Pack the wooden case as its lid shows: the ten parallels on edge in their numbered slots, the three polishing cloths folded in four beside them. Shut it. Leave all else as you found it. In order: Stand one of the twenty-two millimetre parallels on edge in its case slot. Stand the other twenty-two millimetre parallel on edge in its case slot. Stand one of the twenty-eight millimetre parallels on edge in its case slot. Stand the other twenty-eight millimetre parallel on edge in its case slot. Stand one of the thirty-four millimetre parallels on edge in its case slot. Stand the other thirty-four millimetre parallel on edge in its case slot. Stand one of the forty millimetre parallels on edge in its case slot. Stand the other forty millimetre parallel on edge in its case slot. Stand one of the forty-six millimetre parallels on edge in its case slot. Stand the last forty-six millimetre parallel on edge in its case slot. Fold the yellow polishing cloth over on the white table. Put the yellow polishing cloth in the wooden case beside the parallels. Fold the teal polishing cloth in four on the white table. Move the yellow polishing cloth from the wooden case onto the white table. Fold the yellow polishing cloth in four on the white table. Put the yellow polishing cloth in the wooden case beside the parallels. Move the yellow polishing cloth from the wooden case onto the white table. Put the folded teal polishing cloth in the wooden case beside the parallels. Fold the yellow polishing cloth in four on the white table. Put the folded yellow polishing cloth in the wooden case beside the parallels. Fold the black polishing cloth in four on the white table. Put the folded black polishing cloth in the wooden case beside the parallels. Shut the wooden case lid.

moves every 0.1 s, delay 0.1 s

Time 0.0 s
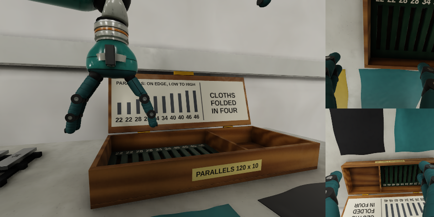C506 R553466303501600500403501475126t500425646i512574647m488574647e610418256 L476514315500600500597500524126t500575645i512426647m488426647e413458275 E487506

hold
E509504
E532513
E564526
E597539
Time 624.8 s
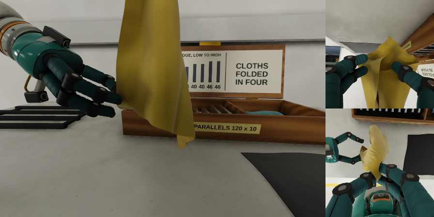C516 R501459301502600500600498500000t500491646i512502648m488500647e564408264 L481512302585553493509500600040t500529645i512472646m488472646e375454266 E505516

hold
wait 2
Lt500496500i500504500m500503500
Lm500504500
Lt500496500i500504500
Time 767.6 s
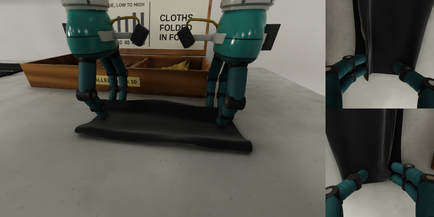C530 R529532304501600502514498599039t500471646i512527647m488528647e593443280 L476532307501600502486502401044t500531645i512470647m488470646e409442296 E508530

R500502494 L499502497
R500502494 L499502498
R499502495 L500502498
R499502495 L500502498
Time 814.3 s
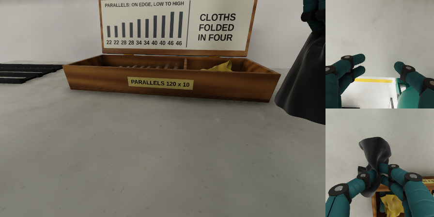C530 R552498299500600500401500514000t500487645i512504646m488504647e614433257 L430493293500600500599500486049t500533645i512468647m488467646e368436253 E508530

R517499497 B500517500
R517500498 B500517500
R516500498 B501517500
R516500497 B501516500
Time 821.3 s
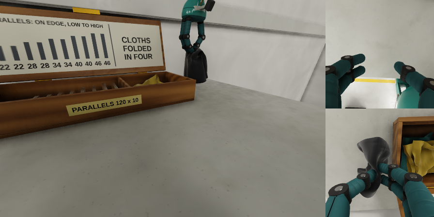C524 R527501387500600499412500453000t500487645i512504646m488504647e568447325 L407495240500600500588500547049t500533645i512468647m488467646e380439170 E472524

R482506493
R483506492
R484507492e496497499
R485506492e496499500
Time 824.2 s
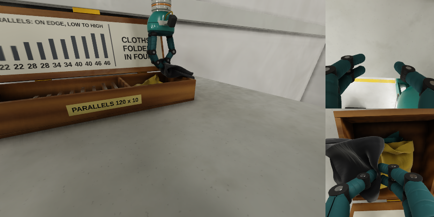C524 R499513374500600500412500453000t500487645i512504646m488504647e557450326 L406495240500600500588500547049t500533645i512468647m488467646e380439170 E472524

R487504495e491501500
R489506495e493503500
R489506495e493503500
R490507495e493503500
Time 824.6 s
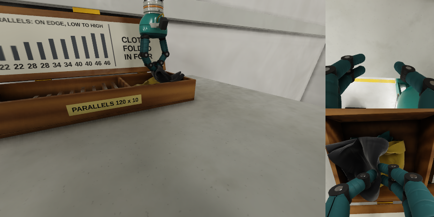C524 R494515371500600500412500453000t500487645i512504646m488504647e553450326 L407495240500600500588500547049t500533645i512468647m488467646e380439170 E472524

R490508495e493503500
R490507496
R492508496
R493508497
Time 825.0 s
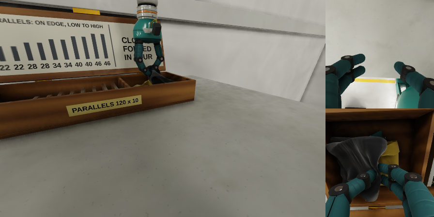C524 R489519369500600500412500453000t500487645i512504646m488504647e550452326 L407495240500600500588500547049t500533645i512468647m488467646e380439170 E472524

R494508497
R494508497
R495509497
R496509498
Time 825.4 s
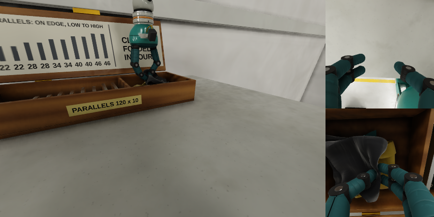C524 R486522368500600500412500452000t500487645i512504646m488504647e548454326 L407495240500600500588500547049t500533645i512468647m488467646e380439170 E472524

R497509498
R499507499
R499506500
hold
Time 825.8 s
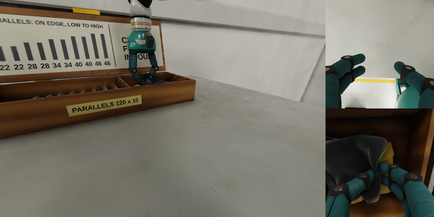C524 R485526367500600500412500452000t500487645i512504646m488504647e547456327 L407495240500600500588500547049t500533645i512468647m488467646e380439170 E472524

R500502500
hold
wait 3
R499501500
R499503499
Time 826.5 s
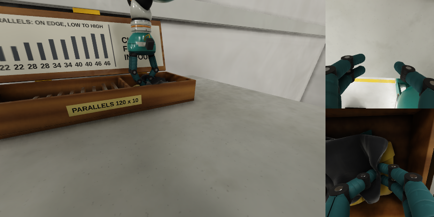C524 R485527367500600500412500452000t500487645i512504646m488504647e547457327 L407495240500600500588500547049t500533645i512468647m488467646e380439170 E472524

R499504499
R499503499
hold
R500501500
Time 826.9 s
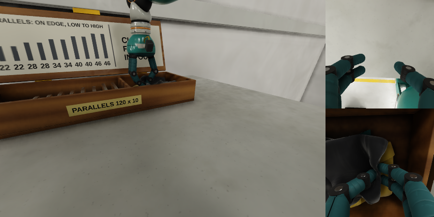C524 R485528367500600500412500452000t500487645i512504646m488504647e546457327 L407495240500600500588500547049t500533645i512468647m488467646e380439170 E472524

hold
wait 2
Ri500495498m500493497
Rt500502498i500503499m500501498
Rt500493500i500514500m500514500
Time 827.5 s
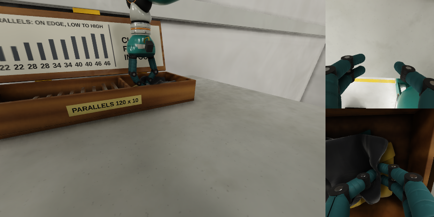C524 R485528367500600500412500452000t500487645i512504647m488504647e546457327 L407495240500600500588500547049t500533645i512468647m488467646e380439170 E472524

Rt500487500i500520500m500520500
Rt500486501i500519501m500519501
Rt500492500i500511500m500511500
Rt500497500
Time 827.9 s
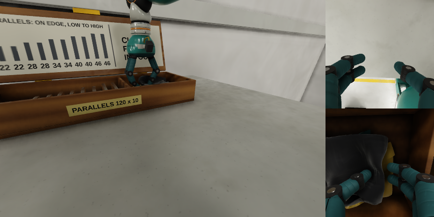C524 R485528367500600500412500452030t500475645i512522647m488522647e546457327 L407495240500600500588500547049t500533645i512468647m488467646e380439170 E472524

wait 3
R500499500
R500498500
R500495500
R500492500
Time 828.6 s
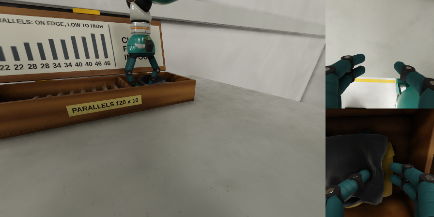C524 R485528367500600500412500452034t500474645i512525646m488525647e546457327 L407495240500600500588500547049t500533645i512468647m488467646e380439170 E472524

R500489500
R500486500
R501483500
R503481500e503488499
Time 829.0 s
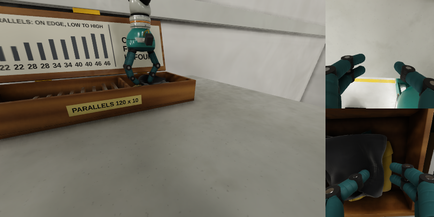C524 R485523367500600500412500452034t500474645i512525646m488525647e547455326 L407495240500600500588500547049t500533645i512468647m488467646e380439170 E472524

R505478499e505485498
R507473498
R508469499
R509472498
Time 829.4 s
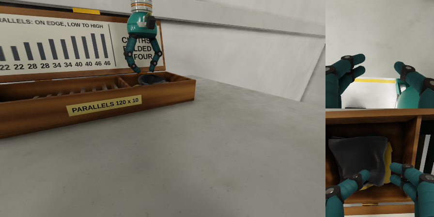C524 R487513367499600500412500453034t500474645i512525646m488525647e549449326 L407495240500600501588500547049t500533645i512468647m488467646e380439170 E472524

R508474499
R506479499
R504487499
R502493500
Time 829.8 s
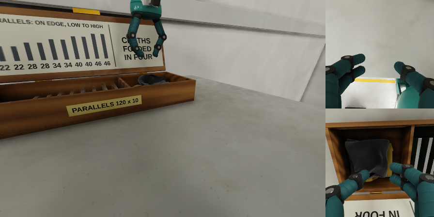C524 R490502366500600500412500453034t500474645i512525646m488525647e552444325 L407495240500600500588500547049t500533645i512468647m488467646e380439170 E472524

hold
hold
hold
R500502500
R501505500
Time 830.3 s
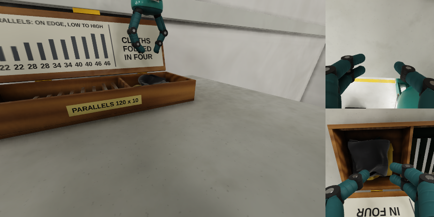C524 R490500366500600500412500453034t500474645i512525646m488525647e553444325 L407495240500600500588500547049t500533645i512468647m488467646e380439170 E472524

R502512501501500501500
R502520502503500502500e508504502
R503527503504500502500
R504531503504500502500
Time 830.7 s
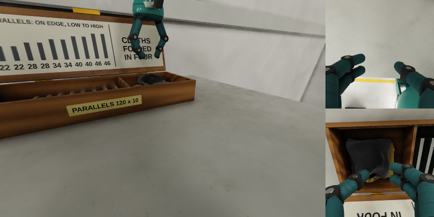C524 R491505366498600502412499452034t500474645i512525646m488525647e555445325 L407495240500600500588500547049t500533645i512468647m488467646e380439170 E472524

R504532503504500502500
R503530504503500502500
R501524505502500501500
R498518505502500501500
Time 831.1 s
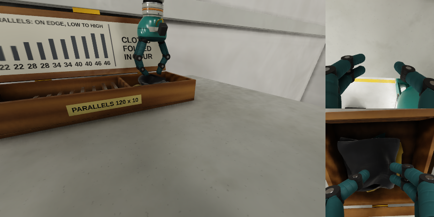C524 R493519368496600508412500452034t500474645i512525646m488525647e559450326 L407495240500600500588500547049t500533645i512468647m488467646e380439170 E472524

R496513506
R497510507
R496506508501500501500
R496505508e493501500
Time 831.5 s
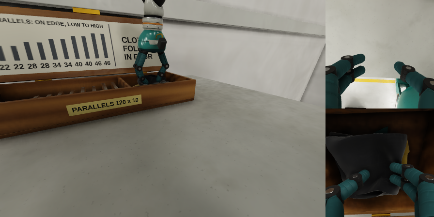C524 R492525371495599509412500452034t500474645i512525646m488525647e557454327 L407495240500600500588500547049t500533645i512468647m488467646e380439170 E472524

R496504507
R496503507502500501500
R497504507
R497503507
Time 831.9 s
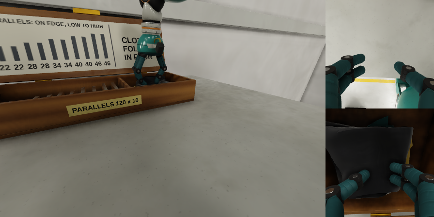C524 R490527374494599511412500452034t500474645i512525646m488525647e554455327 L406495240500600500588500547049t500533645i512468647m488467646e380439170 E472524

R497503507
R497503506
R497503506
R497502506
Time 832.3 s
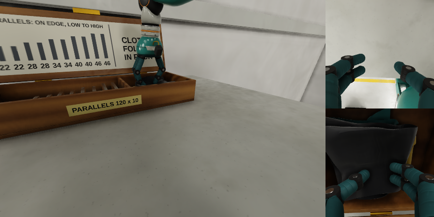C524 R489529377493599512412500452034t500474645i512525646m488525647e552457327 L407495240500600500588500547049t500533645i512468647m488467646e380439170 E472524

R497503505
R498504504
R498504504
R499503503
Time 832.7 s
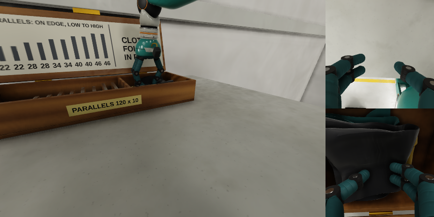C524 R487530379494599512412500452034t500474645i512525646m488525647e549459327 L407495240500600500588500547049t500533645i512468647m488467646e380439170 E472524

R499504502
R499503502
R499502501
Rm500501500
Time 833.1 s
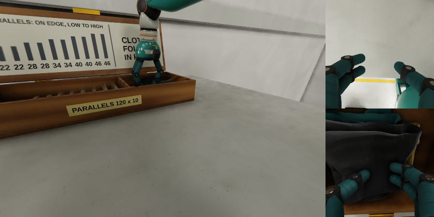C524 R487531380494599512412500452034t500474645i512525646m488525647e548460327 L407495240500600500588500547049t500533645i512468647m488467646e380439170 E472524

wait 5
R500501500
Ri500501501
R501501499t500499501
R502501498
R502501496
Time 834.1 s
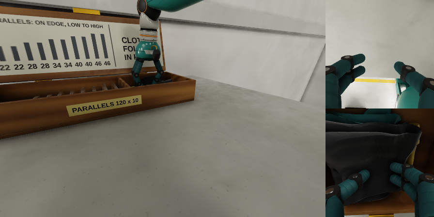C524 R487531380493599512412500452034t500474646i512525647m488525646e548460327 L407495240500600500588500547049t500533645i512468647m488467646e380439170 E472524

R503501495
R503501495
R503501496
R503501496
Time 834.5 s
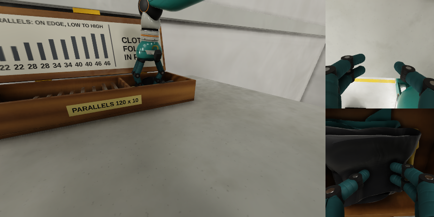C524 R488531378493599512412500452035t500474646i512525647m488525646e551459327 L407495240500600500588500547049t500533645i512468647m488467646e380439170 E472524

R503500495t500500499i500500499
R504500496
R503500496
R502501496
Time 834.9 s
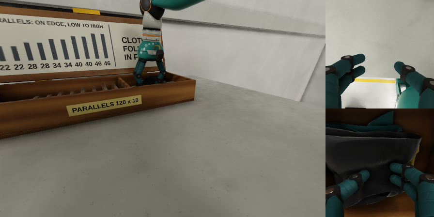C524 R490531376493599512412500452034t500474645i512525646m488525646e553458327 L407495240500600500588500547049t500533645i512468647m488467646e380439170 E472524

R502500497
hold
R500500499
hold
hold
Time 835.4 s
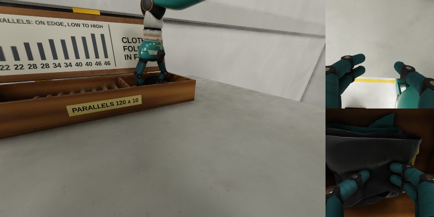C524 R490531375493599512412500452034t500474645i512525646m488525646e555458327 L407495240500600500588500547049t500533645i512468647m488467646e380439170 E472524

Rt500500501
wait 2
R500500500
R500499500
R501496500
R501493500
R500490500
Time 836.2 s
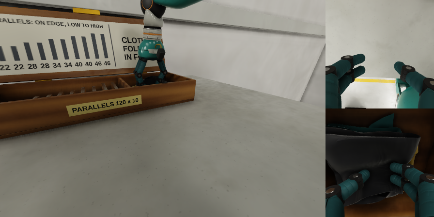C524 R491530375493599512412500452034t500474646i512525646m488525646e555458327 L407495240500600500588500547049t500533645i512468647m488467646e380439170 E472524

R500488500e500491499
R500487499
R499486498501500500500
R498483496
